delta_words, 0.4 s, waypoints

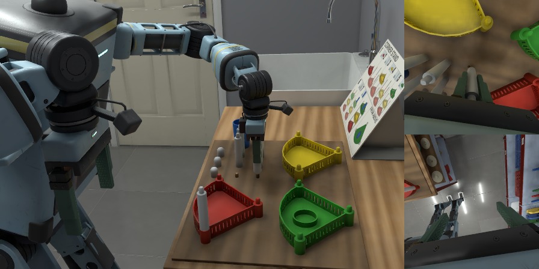R -185 348 570, 0 100 0, -18 0 -98, 110. L 110 595 1157, 1 100 0, -17 1 -99, 21. Base. Camera 676, -3 41 91, 100 7 0

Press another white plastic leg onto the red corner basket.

R right 0 L left 12 up 32 near 127 tipaway 0 close 21 B500500500
